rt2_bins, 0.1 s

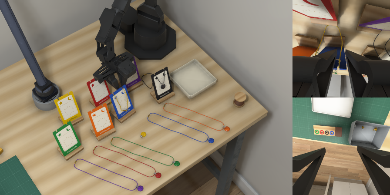R 396 -470 200, -2 -2 -100, -6 100 -2, 66. L 205 181 96, 32 -2 -95, 4 100 -1, 17. Camera 1006 -452 1454, -42 40 -81, 70 71 -2

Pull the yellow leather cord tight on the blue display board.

0 128 128 128 128 128 128 0 128 128 128 129 127 128 201
